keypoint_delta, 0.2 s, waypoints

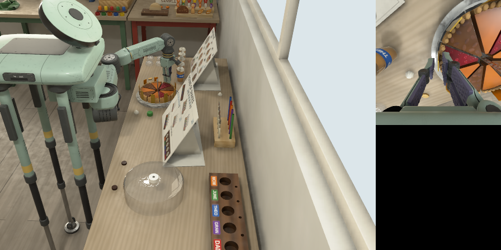R -101 968 1900, 0 100 0, -52 0 -85, 16. Base. Camera 1045, 1 57 82, 100 -2 0

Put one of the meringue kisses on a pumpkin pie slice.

R501487498 B500500500
